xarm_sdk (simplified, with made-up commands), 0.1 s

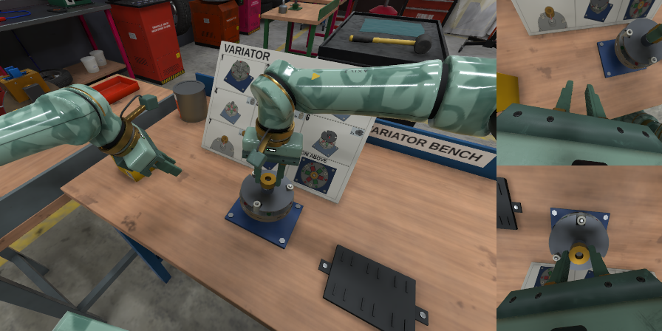R 445 48 146, -1 1 -100, -4 100 1, 35. L 420 271 158, 39 -32 -86, -64 -77 -1, 24. Base. Camera 120 19 518, 68 16 -72, 23 -97 0
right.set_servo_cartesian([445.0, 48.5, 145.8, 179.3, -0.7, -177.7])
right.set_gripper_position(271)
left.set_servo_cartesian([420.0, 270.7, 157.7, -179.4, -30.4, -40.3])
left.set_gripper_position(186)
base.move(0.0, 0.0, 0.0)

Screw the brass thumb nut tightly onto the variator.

right.set_servo_cartesian([445.6, 48.7, 145.5, 179.9, -1.0, -205.2])
right.set_gripper_position(218)
left.set_servo_cartesian([420.0, 270.4, 157.6, -179.4, -30.4, -40.3])
left.set_gripper_position(191)
base.move(-0.1, 0.0, 0.0)
